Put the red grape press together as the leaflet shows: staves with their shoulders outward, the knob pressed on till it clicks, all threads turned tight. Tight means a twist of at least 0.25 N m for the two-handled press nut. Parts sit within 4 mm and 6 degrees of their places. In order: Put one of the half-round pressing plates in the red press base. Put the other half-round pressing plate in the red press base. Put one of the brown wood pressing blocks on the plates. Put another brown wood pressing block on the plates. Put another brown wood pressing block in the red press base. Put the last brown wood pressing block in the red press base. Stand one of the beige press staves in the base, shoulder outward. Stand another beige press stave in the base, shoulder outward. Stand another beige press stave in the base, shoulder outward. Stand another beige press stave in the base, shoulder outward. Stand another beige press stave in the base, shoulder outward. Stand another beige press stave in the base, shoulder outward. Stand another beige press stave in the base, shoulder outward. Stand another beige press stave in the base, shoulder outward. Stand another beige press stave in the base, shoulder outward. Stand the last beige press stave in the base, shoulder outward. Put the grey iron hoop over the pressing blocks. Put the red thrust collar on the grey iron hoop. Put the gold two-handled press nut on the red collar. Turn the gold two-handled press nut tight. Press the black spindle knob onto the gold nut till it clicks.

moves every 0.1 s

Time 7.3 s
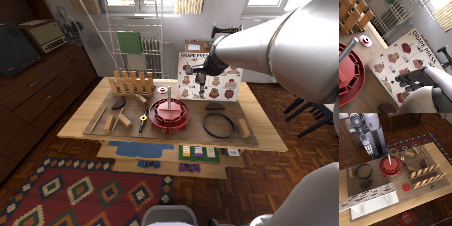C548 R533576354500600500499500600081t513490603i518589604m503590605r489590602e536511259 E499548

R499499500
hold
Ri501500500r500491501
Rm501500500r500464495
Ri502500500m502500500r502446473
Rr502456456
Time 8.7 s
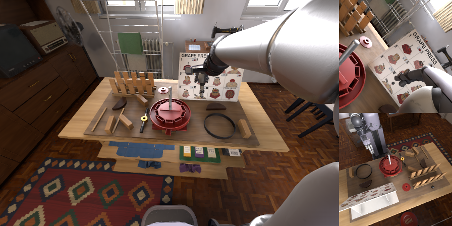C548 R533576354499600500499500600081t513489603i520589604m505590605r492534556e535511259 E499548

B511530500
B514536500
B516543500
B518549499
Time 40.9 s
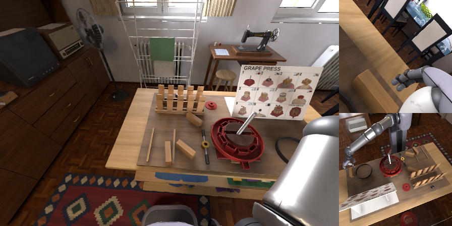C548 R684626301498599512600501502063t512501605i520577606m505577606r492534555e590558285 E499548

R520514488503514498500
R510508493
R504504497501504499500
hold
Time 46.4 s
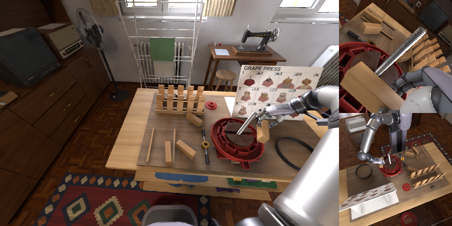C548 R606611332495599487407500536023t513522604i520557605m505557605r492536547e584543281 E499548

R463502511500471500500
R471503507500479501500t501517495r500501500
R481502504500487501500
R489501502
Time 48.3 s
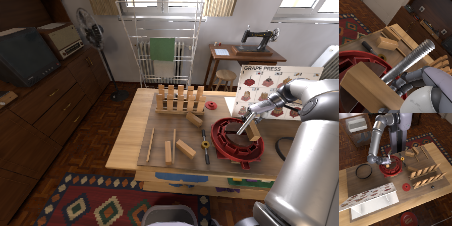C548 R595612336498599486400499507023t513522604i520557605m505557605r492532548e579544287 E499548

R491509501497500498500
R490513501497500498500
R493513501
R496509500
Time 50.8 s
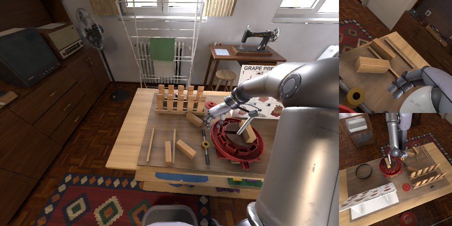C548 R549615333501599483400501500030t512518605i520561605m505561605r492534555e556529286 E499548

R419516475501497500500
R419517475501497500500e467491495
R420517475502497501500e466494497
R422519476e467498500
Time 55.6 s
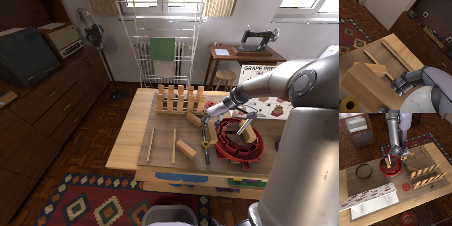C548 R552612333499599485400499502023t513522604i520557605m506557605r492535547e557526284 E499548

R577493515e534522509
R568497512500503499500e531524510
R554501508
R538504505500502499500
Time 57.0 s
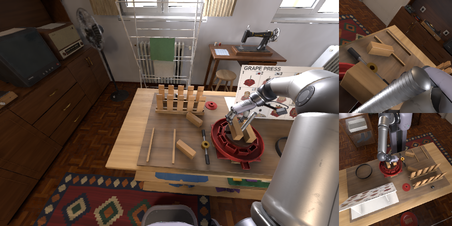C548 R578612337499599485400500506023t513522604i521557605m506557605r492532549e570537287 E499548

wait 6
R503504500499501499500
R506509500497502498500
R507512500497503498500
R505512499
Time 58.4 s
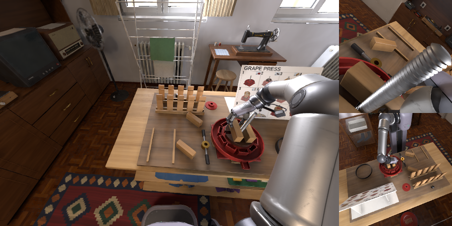C548 R580617337501598482400502508023t513522604i521557605m506557605r492532549e571540289 E499548

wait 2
Rt501509498i499495499m500496499
R499498500t500499500i500499500m500499500
Rt500499500i500502500m500502500
Rt500498500i500503500m500503500
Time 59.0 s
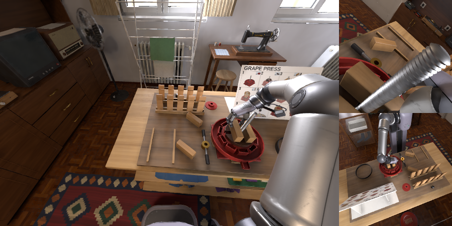C548 R580617337501598482400502508026t513519604i521558606m506558605r492532549e571540289 E499548

R499497499t500498500i500503500m500503500
R499495499
R499490499r500500501
R498486500500499500500r500501503
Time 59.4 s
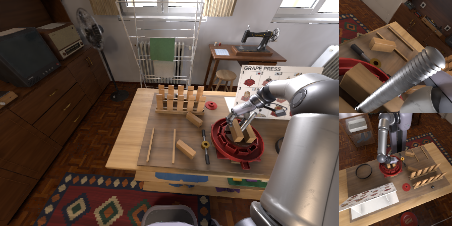C548 R580615337501598482400502508030t512518604i521561606m506561605r492532549e571539289 E499548

R492483505503494500500r500501504
R483483511507487500500i499500500m499500500r500501504
R471489522512478501500r500501503
R460497531516470503500r500501502e484509514
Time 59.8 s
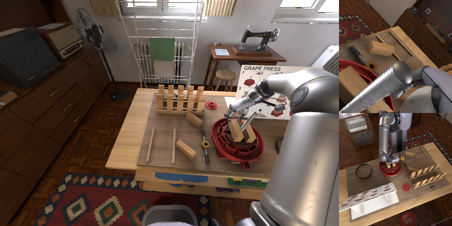C548 R576611341502599488400502497031t512518604i520561606m505561605r492533554e569538289 E499548

R452510535520465505500e483516519
R446522535522464508500r500500501e484520520
R444531530523465510500e487522519
R444535525522467512500e490525518
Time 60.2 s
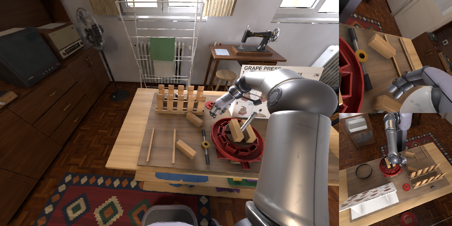C548 R562615351498600507407500464031t512518604i520561606m505561605r492534555e564543295 E499548

R449535520520472512500e492525516
R457532516516477511500
R469525511511484509500
R481518506507490506500
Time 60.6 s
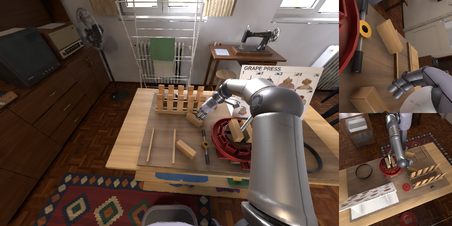C548 R545627359479594525424500435031t512518604i520561606m505561605r492534555e561552300 E499548

R490511503504495504500
hold
hold
R498499499
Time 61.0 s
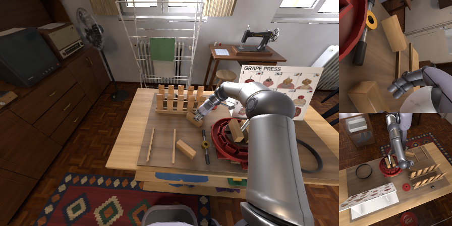C548 R543630360474593527427499432031t512518604i520561606m505561605r492534555e561555301 E499548

hold
hold
R499508499500500499500t500496500i500504500m500504500
R499516498
R499521498t500497500
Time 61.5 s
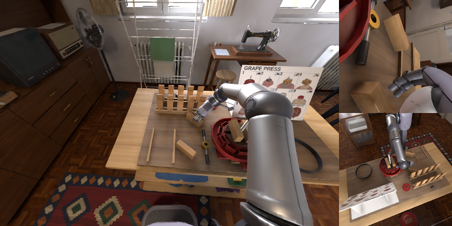C548 R543632360475593527427500432037t512515604i520564606m505564605r492534555e561556302 E499548

R499520499
R500513499
hold
hold
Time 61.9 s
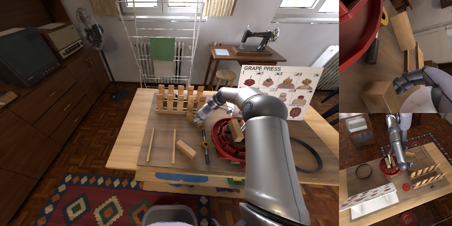C548 R543637360475593527427500432038t512514604i520565606m505565605r492534555e561559303 E499548

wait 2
Rt500506500i500495500m500495500
hold
Ri500494500m500495500
Rt500505500i500494500m500495500
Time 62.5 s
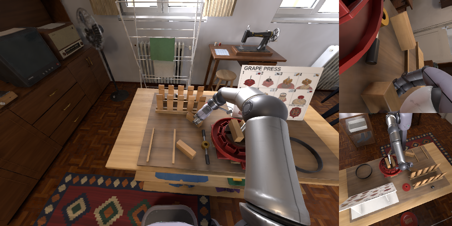C548 R543637360475593527427500432028t512519604i520560606m505560605r492534555e561559303 E499548

Rt500504500i500494500m500495500
Rt500499500i500499500m500495500
Rt501506499i500496499m500498499
Rt501515496i499494498m500496498r500500498
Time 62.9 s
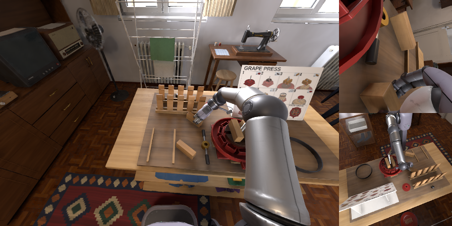C548 R543637360475593527427500432025t512519605i520557606m505557606r492534555e561559303 E499548

Rt502521494i499491498m500493497
Ri499491497r500500497
R499495499i499489497m500491497
R499487499r500500498
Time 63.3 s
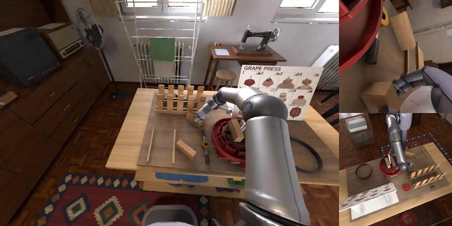C548 R543637360475593527427500432023t512521604i520557605m506557605r492534552e561559303 E499548

R500478497500504499500r500500498
R501471492500512498500
R504467488500522497500t502519494r500500498e505453478
R506465486500533497500
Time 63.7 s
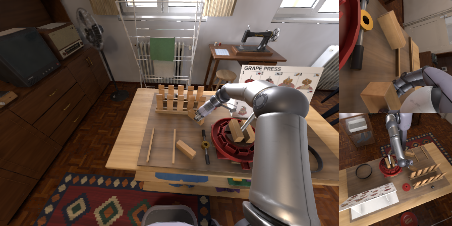C548 R544628358481593530418502443023t512521604i520556605m506557605r492534550e562550299 E499548

R510466486499540497500r500500498
R513468488499544498500
R517471489499545499500
R521472489500545499500r500501499e501460462
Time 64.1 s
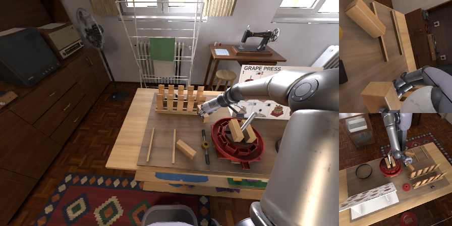C548 R549618355499594534401503488023t512522604i520557605m506557605r492534549e565534288 E499548

R524473489501545499500e497464463
R525473490501546499500e493467463
R527474490501546500500e490471465
R528474491501546500500t503519494r500501499e485473468
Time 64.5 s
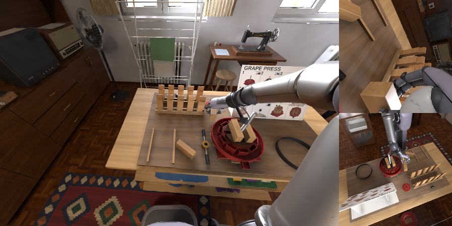C548 R558610352516594531407504538023t512522604i520557605m506557605r492535548e563523276 E499548

R529475491501546500500e479476471
R528475491501546500500e472478476
R528477490501546500500e466482481
R528480489501546499500e459486487
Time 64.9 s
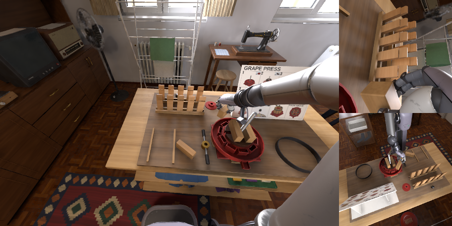C548 R568603348529594520438503578023t513522604i520557605m506557605r492536547e556516268 E499548

R528485488502545499500e454491493
R527490487502545499500e449497500
R525495486502541499500e449502506
R521500486502537499500
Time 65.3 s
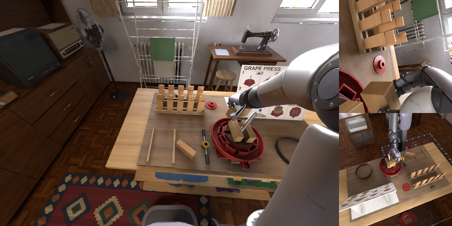C548 R577600344536593505482502598023t513522604i520557605m506557605r492536547e541513267 E499548

R516502487502529499500
R511503489501521499500
R507502492501513499500
hold
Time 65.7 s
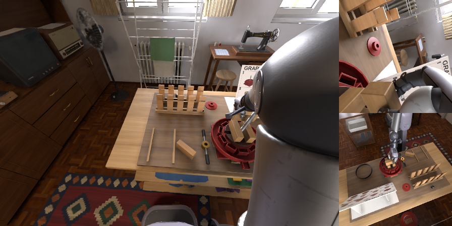C548 R581601340537593498505500600023t513522604i520557605m506557605r492536547e531516269 E499548

hold
hold
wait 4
R499500500
hold
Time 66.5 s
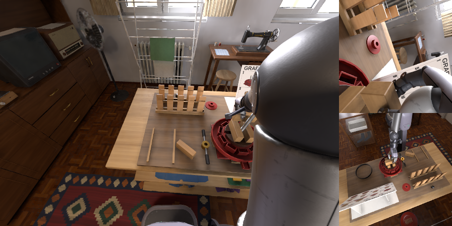C548 R581601340537593498506500600023t513522604i520557605m506557605r492536547e530516270 E499548

hold
hold
hold
Ri499491498r500498501
hold
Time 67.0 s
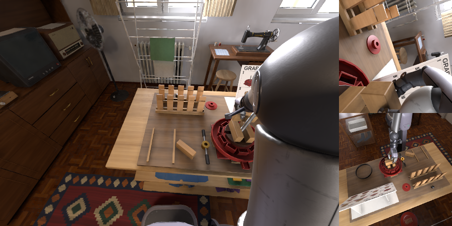C548 R581602340537593498506500600023t513522604i520557606m506557605r492535547e531516270 E499548

Rm499491496
Rr500498501
hold
hold
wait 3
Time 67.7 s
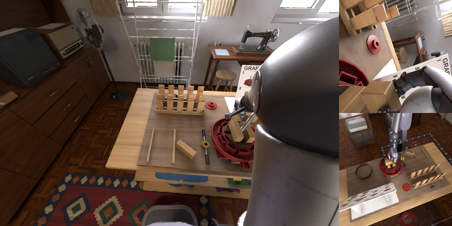C548 R581602340537593498506500600023t514522604i521557606m505557605r492532549e531516270 E499548

R498504495499501499500
R497509492
R497512492
R498512494500500499500
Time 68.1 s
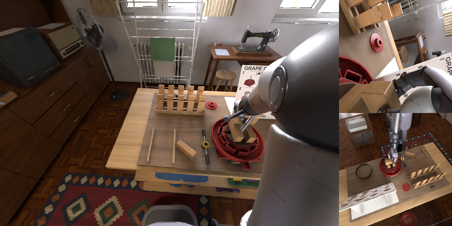C548 R581604338538592497507501600023t514522604i521557606m505557605r492532549e534515269 E499548

hold
hold
hold
hold
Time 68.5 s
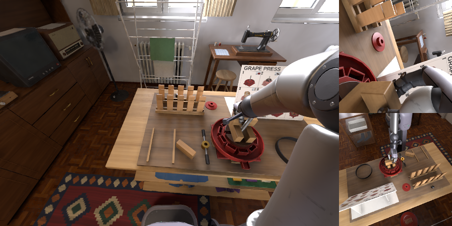C548 R581606338538592497507501600023t514522604i521557606m505557605r492532549e541514267 E499548

hold
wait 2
Re504500499
Re516498495
Re533498490
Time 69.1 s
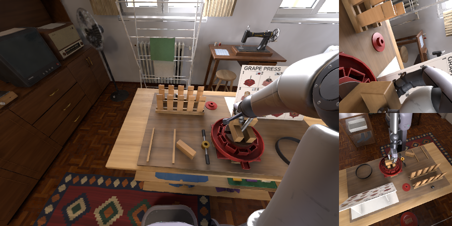C548 R581606338538592497507501600023t514522604i521557606m505557605r492532549e542513267 E499548

Re548499486
R499500499e558503483
Re562508483
Re564514484
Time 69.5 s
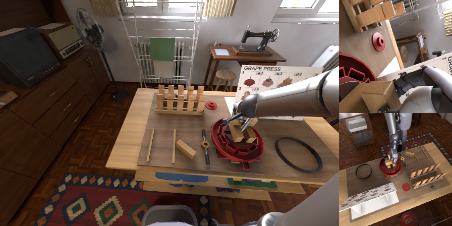C548 R581606338538592497507501600023t514522604i521557606m505557605r492532549e558514262 E499548

Re563520485
Re561526486
Re559531488
Re556536490
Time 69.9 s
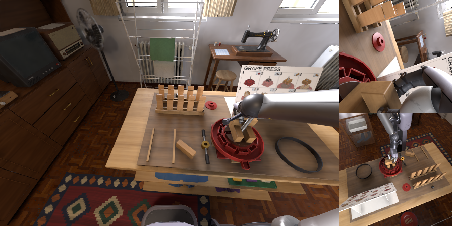C548 R581606338538592497507501600023t514522604i521557606m505557605r492532549e578521257 E499548

Re553541492
Re548545494
Re544549495
Re539551497
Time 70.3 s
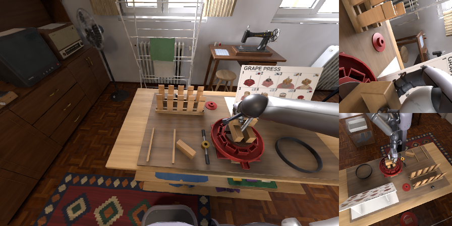C548 R580606338538592497507501600023t514522604i521557606m505557605r492532549e594534255 E499548

Re534552499
Re528551501
Re522548502
Re517544502
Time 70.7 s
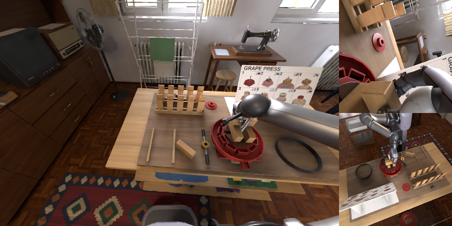C548 R580606338538592497506501600023t514522604i521557606m505557605r492532549e604550255 E499548

Rt501513497i499493499m500494498e512537503
R500499500t500504499i500498499m500498499
R500498500t500499500i500501500m500501500
R500498500t500498500i500502500m500502500
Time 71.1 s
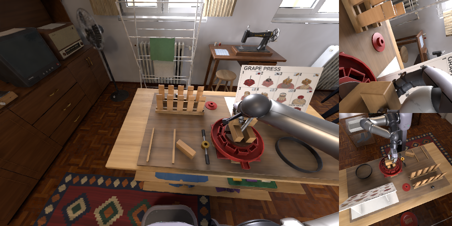C548 R580606338538592497507501600025t514520604i521558606m505558605r492532549e607559255 E499548

Rt500497500i500504500m500503500
R499497500m500503500e501504500
R499495500m500501500e501504500
R499491500r500501503e501502499
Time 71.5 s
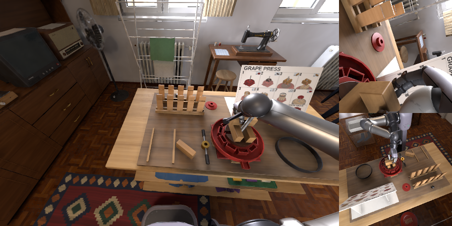C548 R581605338538592497507501600031t514518604i521562606m506561605r492532549e607560255 E499548

R498486500500502501500t499500500i499500500r500501504e499497501
R496482504501508503500r500501505
R492479509503515507500m500501500r500501504
R485477515506524511500
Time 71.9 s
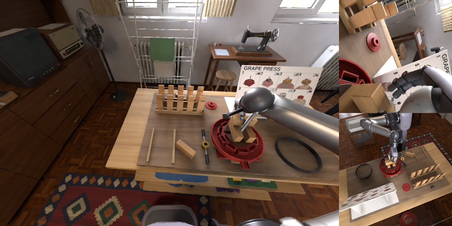C548 R580601339535593495513500599031t513518604i520562606m505561605r492533554e606557257 E499548

R479476519510530514500
R476478519511531514500
R477482516511529512500
R482487512509522509500i500499500
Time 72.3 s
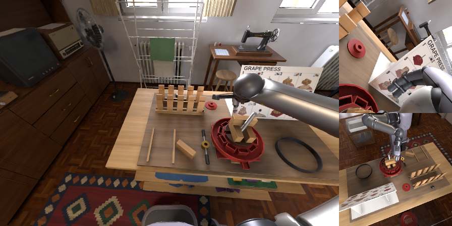C548 R574595344521598496541495591031t513518604i520562606m506561605r492534555e600548264 E499548

R488493508507515506500
R493497504504508503500
hold
R498499500
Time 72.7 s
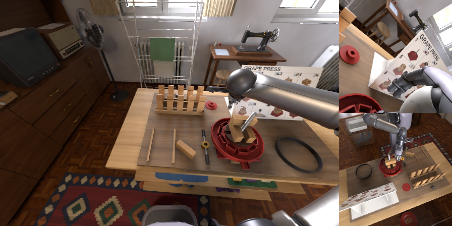C548 R570592347514599500556492582031t513518604i520561606m506561605r492534555e597545267 E499548

hold
hold
hold
R499495499e501497500
R499487499e501490500
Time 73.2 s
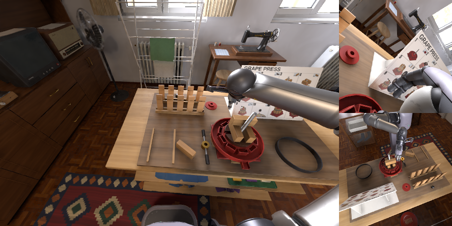C548 R570592347514599500557492582031t513518604i520561606m506561605r492534555e597546267 E499548

R499478499e501481500
R499469499e500473499
R499464500e499470499
R499466500e499470499
